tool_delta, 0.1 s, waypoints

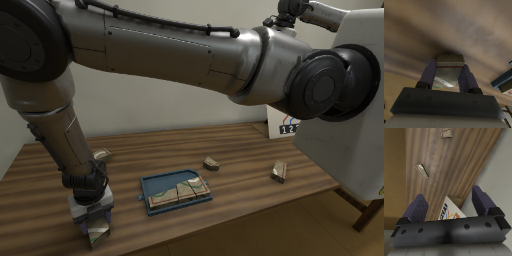R 304 69 753, -15 99 -1, -75 -11 65, 94. L -220 504 344, 0 100 0, 80 0 60, 49. Base. Camera 536, 5 47 88, 99 -10 0

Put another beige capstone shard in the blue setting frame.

R500500500 L500500500500500499490 B500500500
